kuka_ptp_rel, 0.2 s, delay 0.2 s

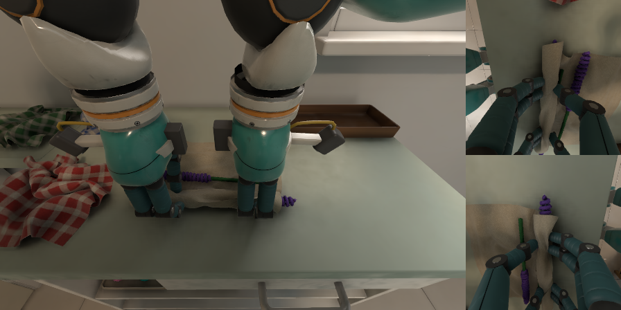R joints 78 35 -83 112 68 -81 -83, 349 -27 825, 8 0 -100, -100 1 -8, 15, tips 0 -17 146, 12 16 146, -12 14 146. L joints 93 45 -103 120 -106 63 98, 341 91 826, 6 0 -100, 100 -1 6, 14, tips 0 24 147, 12 -6 148, -12 -7 148. Torso joints 485. Base. Head 0 42. Camera 192 0 1049, 74 0 -67, 0 -100 0

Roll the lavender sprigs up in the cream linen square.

R: PTP_REL {A1 0.35, A2 0.10, A3 1.26, A4 -2.28, A5 4.20, A6 -0.34, A7 -3.04}
R: GRIP(0.1)
L: PTP_REL {A1 0.33, A2 0.19, A3 1.13, A4 -3.02, A5 5.82, A6 0.48, A7 -5.32}
L: GRIP(0.4)
